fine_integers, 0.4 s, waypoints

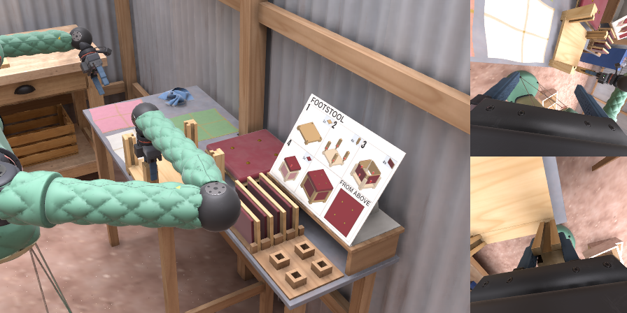R 542 -49 140, 0 0 -100, -5 -100 0, 40. L 550 437 251, 13 -64 -76, -1 -77 64, 110. Base. Camera 69 -1431 1103, 42 74 -53, 87 -49 1
54232,-4917,13994,-31370,803,32,3965,54996,43708,25087,24375,469,1658,11000,0,0,0

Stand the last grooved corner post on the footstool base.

54163,-4914,12978,-31365,797,95,2960,54979,43695,25102,24377,469,1660,11000,2,2,0
